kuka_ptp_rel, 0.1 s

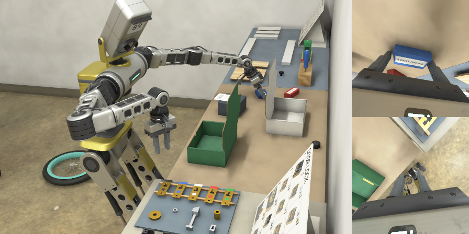R joints 112 74 -105 132 -81 91 -87, 316 -270 171, 0 0 -100, -57 -82 1, 33. L joints 71 54 -83 28 -86 50 -4, 557 631 21, 41 18 -90, -39 92 0, 96. Torso joints 383. Base. Camera 836 -1520 989, -31 84 -46, 95 31 -6

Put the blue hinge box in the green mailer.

L: GRIP(94.6)
